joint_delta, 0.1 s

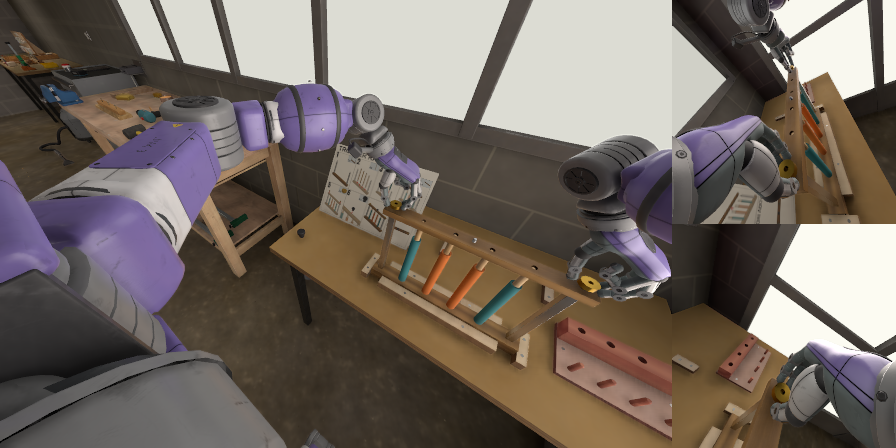R joints 108 21 -110 72 80 -105 141, 534 -188 311, 0 0 -100, -5 -100 0, 29, tips 15 26 124, 24 69 125, 6 69 125, -10 42 56. L joints 98 49 -91 79 115 -58 -47, 534 192 310, 0 0 -100, -38 92 0, 27, tips 18 -26 124, 23 -68 125, 6 -68 125, -10 -42 57. Torso joints 525. Base. Head 37 44. Camera 87 49 665, 58 43 -70, 60 -80 0

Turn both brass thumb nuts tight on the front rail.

R506516497534483515477501t500499500i500500500m500500501r500500500 L506512491527476527557503t498502500i500500500m500498500r500501505 B500500500
